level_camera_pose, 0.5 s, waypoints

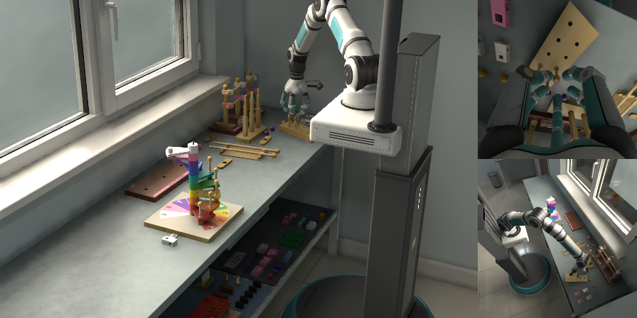R 243 1029 2766, 0 100 0, -89 0 -45, 37, tips 0 -26 146, 25 -8 147, 16 22 146, -16 22 146, -25 -8 147. Base. Camera 1865, 0 41 91, 100 0 0
R561757941500600500411500455037t500500500i500500500m500500500r500500500l500500500 B500500500

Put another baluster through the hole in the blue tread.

R561764942500600500411500455021t500509500i492503499m495493500r504493500l509503499
